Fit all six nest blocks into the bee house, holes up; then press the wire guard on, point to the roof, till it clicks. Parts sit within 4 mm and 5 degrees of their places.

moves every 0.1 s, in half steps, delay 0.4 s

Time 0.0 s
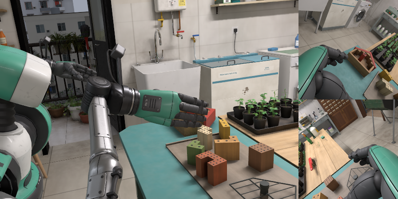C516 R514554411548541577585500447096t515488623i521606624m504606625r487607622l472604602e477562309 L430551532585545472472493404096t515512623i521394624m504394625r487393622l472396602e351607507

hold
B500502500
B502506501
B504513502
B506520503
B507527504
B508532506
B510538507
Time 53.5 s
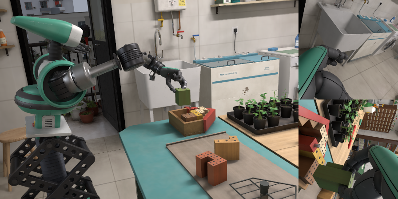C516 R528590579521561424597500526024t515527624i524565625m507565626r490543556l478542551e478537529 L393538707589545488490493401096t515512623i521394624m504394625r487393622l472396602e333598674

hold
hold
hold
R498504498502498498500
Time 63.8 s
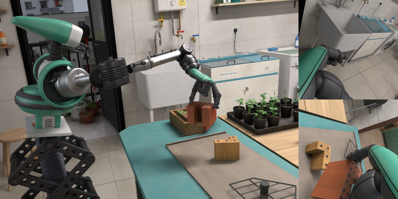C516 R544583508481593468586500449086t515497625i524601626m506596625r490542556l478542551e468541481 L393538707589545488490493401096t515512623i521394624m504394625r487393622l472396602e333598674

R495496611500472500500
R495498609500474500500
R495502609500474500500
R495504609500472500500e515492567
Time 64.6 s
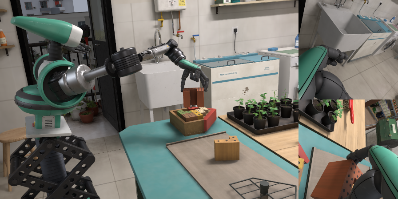C516 R543581553494592462599500484086t515497625i524601626m506596625r490542556l478542551e476537502 L393538707589545488490493401096t515512623i521394624m504394625r487393622l472396602e333598674

R495526585500470500500
R496532561500472498500
R499534530502482498500
R501532508502492500500
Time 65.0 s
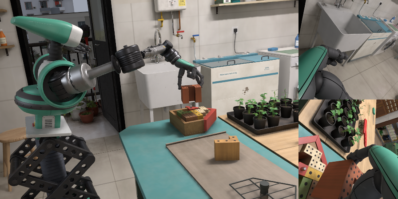C516 R542585580503592461600501510086t515497625i524601626m506596625r490542556l478542551e478537521 L393538707589545488490493401096t515512623i521394624m504394625r487393622l472396602e333598674

R500518498
hold
hold
hold
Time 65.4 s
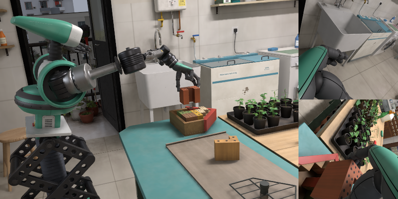C516 R542592591510592462596500526086t515497625i524601626m506596625r490542556l478542551e479541524 L393538707589545488490493401096t515512623i521394624m504394625r487393622l472396602e333598674

Rt498518502i498493502m501489500r500501500
hold
hold
R500496498
hold
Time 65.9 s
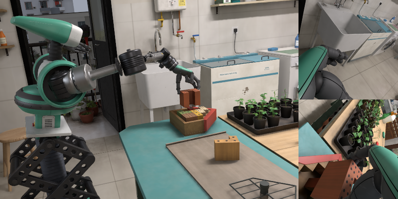C516 R542593591510592462596500527086t515497625i524601626m506596625r490542556l478542551e479541524 L393538707589545488490493401096t515512623i521394624m504394625r487393622l472396602e333598674

R500498500
Rt500519501i499496501
hold
R496504504498496496500
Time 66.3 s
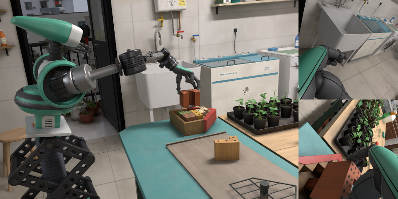C516 R542593590510592462596500527086t514497625i523599626m507596626r490543556l478542551e479541524 L393538707589545488490493401096t515512623i521394624m504394625r487393622l472396602e333598674

R493510509495492492500
R495514507495494494500
R498516502
R500520500
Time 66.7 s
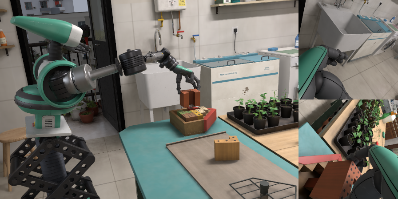C516 R542594591511592462596500528085t514497625i523599626m507596626r490543556l478542551e479541524 L393538707589545488490493401096t515512623i521394624m504394625r487393622l472396602e333598674

R500520500
R498514500
hold
hold
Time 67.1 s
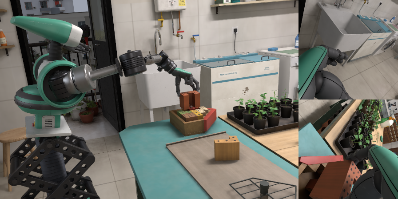C516 R541597592515591460595498530085t514497625i523599626m507596626r490543556l478542551e480542524 L393538707589545488490493401096t515512623i521394624m504394625r487393622l472396602e333598674

hold
R500506496498500498500e498492502
R499514494e500498502
R500510498498500498500
hold
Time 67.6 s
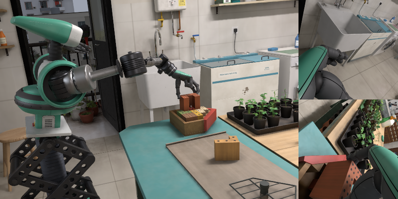C516 R541599592515591460595498530085t514497625i523599626m507596626r490543556l478542551e480544524 L393538707589545488490493401096t515512623i521394624m504394625r487393622l472396602e333598674

hold
hold
R498500500t501518501i499495501m499488499
R498506500498498500500
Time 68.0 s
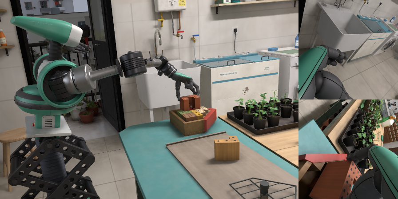C516 R541602591515590459595497530085t514497625i523599626m507596626r490543556l478542551e480544525 L393538707589545488490493401096t515512623i521394624m504394625r487393622l472396602e333599674

R498512500
R498516500
hold
R500504498
Rt498518501i500496501
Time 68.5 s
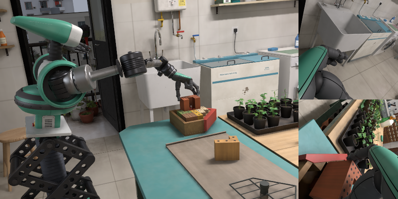C516 R541603591516590458595498531085t516498625i523599626m506596626r490543556l478542551e480544525 L393538707589545488490493401096t515512623i521394624m504394625r487393622l472396602e333598674

hold
R498500500
R500512500500498500500
R500526500498496502500
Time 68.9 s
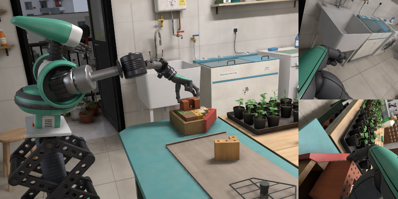C516 R541605591516590458595498531085t516498625i523599626m506596626r490543556l478542551e480545525 L393538707589545488490493401096t515512623i521394624m504394625r487393622l472396602e333598674

R500534500
R500534500
R500530500
R500526500t498513501i500497501m501491500
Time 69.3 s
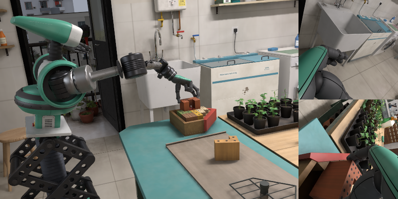C516 R541607591516590458595498532085t515498625i523599626m506596625r490543556l478542551e480546525 L393538707589545488490493401096t515512623i521394624m504394625r487393622l472396602e333598674

R500518500t499504500i500499500m500497500
R500508500t500499500i500501500m500501500
R500500500t500499500m500501500
Rt500499500i500503499m500502500
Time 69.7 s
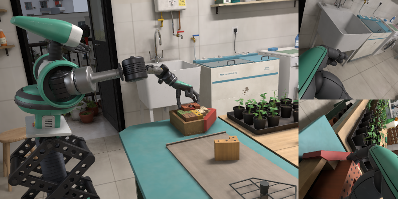C516 R541613591515589458594499533085t515498625i523599626m506596625r490543556l478542551e481549526 L393538707589545488490493401096t515512623i521394624m504394625r487393622l472396602e333598674

Rt500499500m500503500
Rt500498500m500503500
Ri499503499
hold
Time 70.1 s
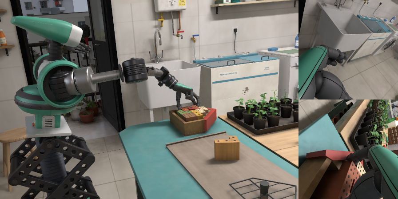C516 R541616591516589458594499533089t515495624i523600626m506598626r490543556l478542551e481550526 L393538707589545488490493401096t515512623i521394624m504394625r487393622l472396602e333598674

R500496500m500501500
R500482500e498486500
R500466498t500504500i501501499m500498499r500497510l501497508
R501450492498494498500t500506500i501495499m500492499
R504444478494486499500i501492499m500495500
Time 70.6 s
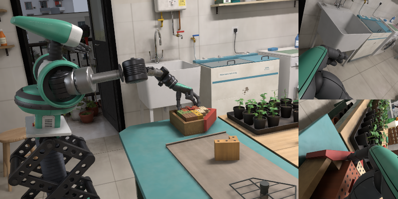C516 R541616591516589458594499533093t515493624i522601626m506601626r490543556l478542551e481550526 L393538707589545488490493401096t515512623i521394624m504394625r487393622l472396602e333598674

R511448451492476497500t499505500i501493499m500494500
R518460424491470495500t500505500i500503500e493478410
R523472405489470495500t500512501i500500501m500493500r500500498l500501499e486482401
R524480401489472495500t500503500i500497500m500499500r500501500l500501500e478490398
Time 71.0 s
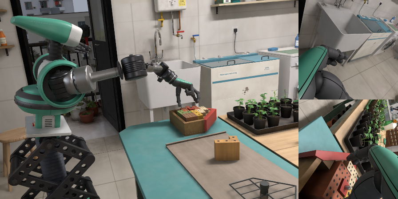C516 R542608590518589457593499536084t516498624i523597626m506596625r490540565l479538559e480547524 L393538707589545488490493401096t515512623i521394624m504394625r487393622l472396602e333598674

R524484401491472495500t500507500i500492500m500497500r500500499l500501499
R524490401491472495500t500495499i500499499m500502500r500500501l500500501
R524494399491474495500t500495500
R524494399493474495500i500502500
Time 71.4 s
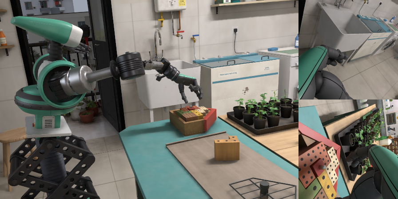C516 R547599571532584456582499557069t515507625i523593626m506590625r490540565l479539559e477542501 L393538707589545488490493401096t515512623i521394624m504394625r487393622l472396602e333598674

R526496397493474495500
R524498397493474493500e453518428
R524500399493474493500
R524502399493474493500
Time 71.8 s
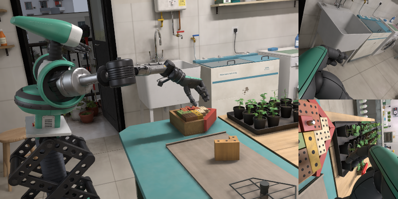C516 R552597549544580460569499573074t515502625i524592625m506592625r490540566l478539560e469545481 L393538707589545488490493401096t515512623i521394624m504394625r487393622l472396602e333599674

R524506397495474492500
R524506399495472492500
R524510399495472490500
R524512399495472490500
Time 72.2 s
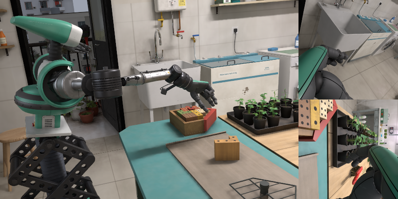C516 R558597528555576466553500585075t515502625i524592626m506592625r490540566l478539560e458550467 L393538707589545488490493401096t515512623i521394624m504394625r487393622l472396602e333598674

R523516405495470490500
R521518413495470490500
R517526428497472490500
R513530446497472490500
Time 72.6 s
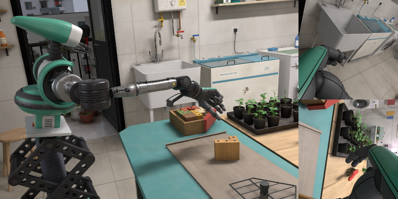C516 R563599506566571476535499594075t515502625i524592626m506592625r490540566l478539560e450556460 L393538707589545488490493401096t515512623i521394624m504394625r487393622l472396602e333598674

R509530469499480492500
R505528489
R500518500500498498500
R498506502
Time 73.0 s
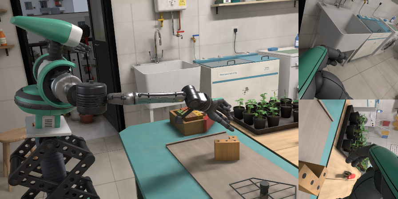C516 R567604491574567487517500598075t515502625i524592626m506592625r490540566l478539560e449557459 L393538707589545488490493401096t515512623i521394624m504394625r487393622l472396602e333598674

hold
hold
hold
hold
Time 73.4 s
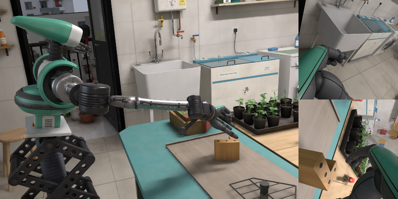C516 R568609489576564492511500599075t515502625i524592626m506592625r490540566l478539560e450558460 L393538707589545488490493401096t515512623i521394624m504394625r487393622l472396602e333598674

R500500502
R500500504
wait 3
R500520500
R500538502
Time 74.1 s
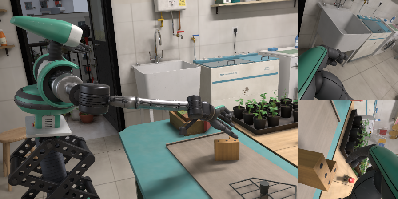C516 R568609489576564492511500599075t515502625i524592626m506592625r490540566l478539560e450558460 L393538707589545488490493401096t515512623i521394624m504394625r487393622l472396602e333598674

R500544502
R500538500t500502500i500499500m500497500
R498526500t500504500i500496500m500495500
R498514500m500495500
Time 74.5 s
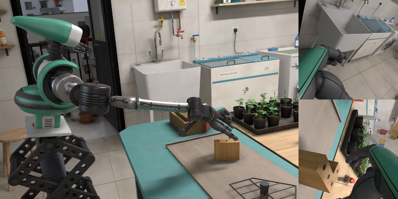C516 R568612490576564492511500599075t515502625i524592626m506592625r490540566l478539560e451558461 L393538707589545488490493401096t515512623i521394624m504394625r487393622l472396602e333598674

R500506500t500504500i500496500m500495500
Rt500504500i500496500m500495500
Rt500504500i500496500m500495500
Rt500504500i500496500m500495500
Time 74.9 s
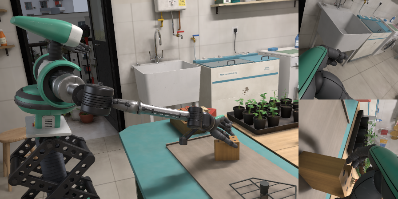C516 R568619490576564492511500599068t515505625i523588626m506587625r490540566l478539560e452559462 L393538707589545488490493401096t515512623i521394624m504394625r487393622l472396602e333598674

Rt500504500i500496500m500495500
Rt500499500i500496500m500501500
Ri500495500m500501500
Ri500500499m500499500
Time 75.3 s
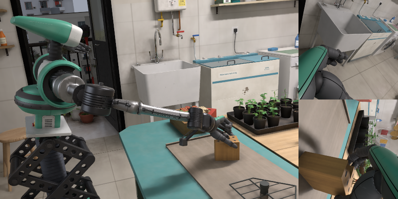C516 R568619490576564492511500599059t515509625i523584626m506582625r490540566l478539560e453559462 L393538707589545488490493401096t515512623i521394624m504394625r487393622l472396602e333598674

Rt500508500i500497500m500495500r500500499l501500499
Rt500516499i500495500m500492499r500500497l501500497
Rt501520498i499491499m500491498
Ri499491499r500500497l501500497
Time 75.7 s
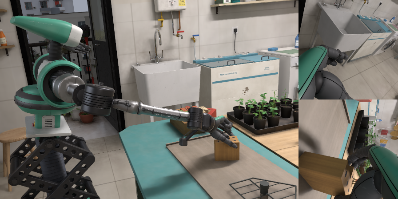C516 R568619490576564492511500599058t515508625i524580626m506582625r490540566l478539560e453559462 L393538707589545488490493401096t515512623i521394624m504394625r487393622l472396602e333598674

R500490500t501520497i499489498m500489497r500500497l501500498
R500472500m500489498l500500498
R498458502500506500500r500500497l500500498
R497450508500516502500i499490499l500500498
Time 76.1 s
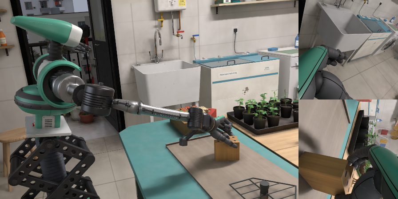C516 R568619490576564492511500599054t515511625i524580625m506580625r490540563l479539557e453559462 L393538707589545488490493401096t515512623i521394624m504394625r487393622l472396602e333598674

R497454512498526502500r500501497l500501498
R498466520498530502500
R498476524500532500500
R497484526500532500500r500501498l500501499
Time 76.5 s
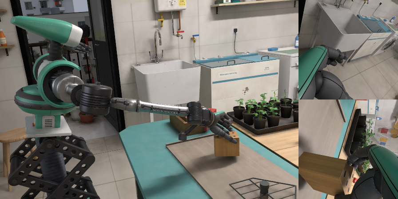C516 R568613490576565489514500599054t516510624i524579625m507579625r490540560l479539554e451559461 L393538707589545488490493401096t515512623i521394624m504394625r487393622l472396602e333598674

R497486526500532500500
R497486528500534500500
R497488532502536500500r499501499l500501499
R497492534502538500500
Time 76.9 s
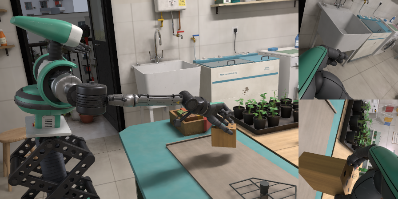C516 R567607494571565473535501594054t516511624i523579625m507579625r490541558l479540553e448557459 L393538707589545488490493401096t515512623i521394624m504394625r487393622l472396602e333598674

R497494534500538500500
R497496534500538500500
R497498534502538500500
R497500534502538500500
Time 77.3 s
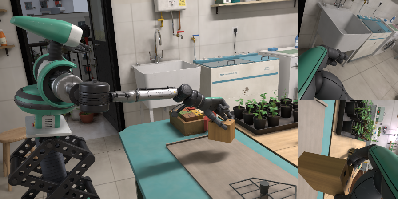C516 R566605500562566457557500582054t516511624i523579625m507579625r490542556l478542551e451556461 L393538707589545488490493401096t515512623i521394624m504394625r487393622l472396602e333598674

R497502534500538500500e545484550
R497506532500536500500
R499508530502536500500
R499518526502538502500
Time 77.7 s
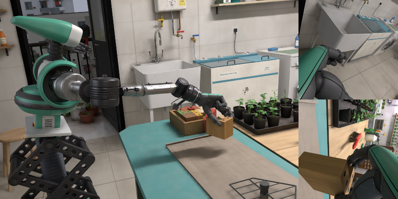C516 R565604508545566440580500560054t516511624i523579625m507579625r490542556l478542551e461554469 L393538707589545488490493401096t515512623i521394624m504394625r487393622l472396602e333598674

R500520522500536500500
R499524514500526500500
R499528506
R498520500
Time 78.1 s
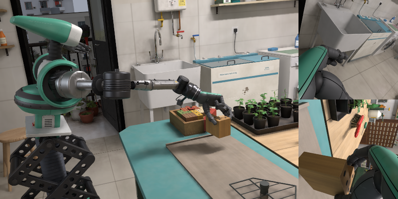C516 R564607513526567431594500535054t516511624i523579625m507579625r490542556l478542551e470553481 L393538707589545488490493401096t515512623i521394624m504394625r487393622l472396602e333598674

hold
hold
R500498500
hold
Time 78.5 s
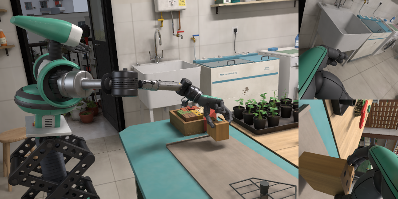C516 R564612515518567428597500524054t516511624i523579625m507579625r490542556l478542551e473554487 L393538707589545488490493401096t515512623i521394624m504394625r487393622l472396602e333598674

R500506498498498500500
R499518494
R499524494498498498500
R500522496t499518498i500491499m499491498r500501500
R500516500t500508500i500496500m500496500e502498504
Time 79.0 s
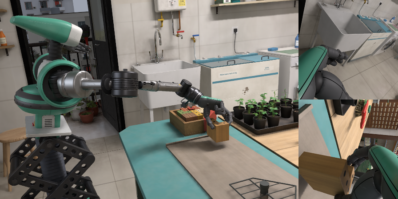C516 R564612515518567428597500524054t516511624i523579625m507579625r490542556l478542551e473555487 L393538707589545488490493401096t515512623i521394624m504394625r487393622l472396602e333598674

R500510500t500499500i500501500m501500500r500499500
Rm500501500r500499500
Rt500499500i500502500m500502500
Rt500499500i500502500m500502500
